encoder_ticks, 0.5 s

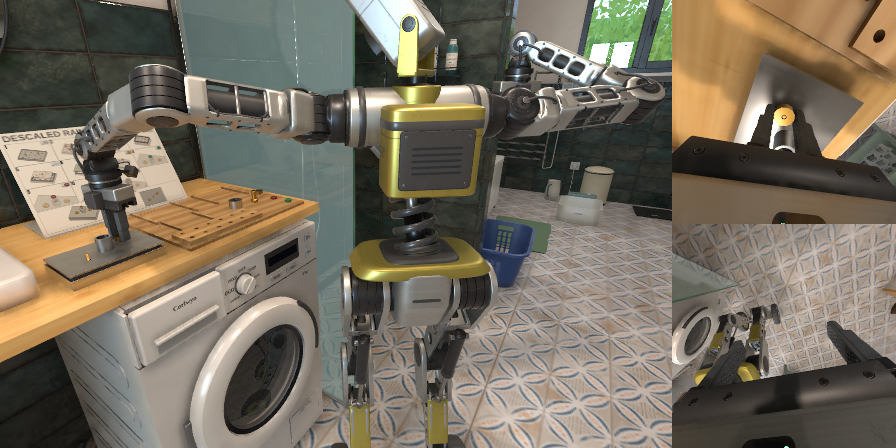R joints 148 89 -109 134 -60 116 -128, 241 -329 1130, 0 0 -100, 0 -100 0, 110. L joints 70 129 -97 83 106 -69 -76, 51 687 936, 0 0 -100, -45 -89 0, 25. Torso joints 431. Base. Camera -744 217 1257, 93 -5 -37, -6 -100 -2
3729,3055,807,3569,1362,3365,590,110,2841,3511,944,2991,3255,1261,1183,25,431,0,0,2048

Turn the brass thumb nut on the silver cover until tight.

3728,3056,806,3568,1362,3365,590,110,2899,3516,942,2993,3210,1226,486,0,431,0,0,2048
